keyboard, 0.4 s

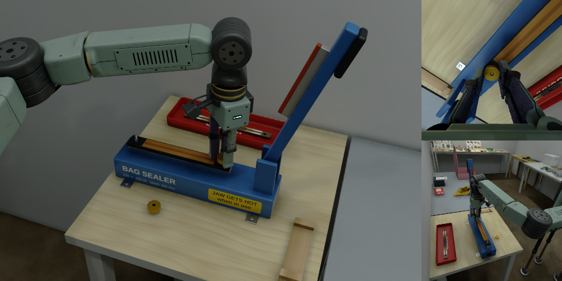R 46 629 729, 0 100 0, -40 0 92, 26. Base. Camera 736, 2 63 77, 100 -3 0

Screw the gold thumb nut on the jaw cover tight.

> e3 z10
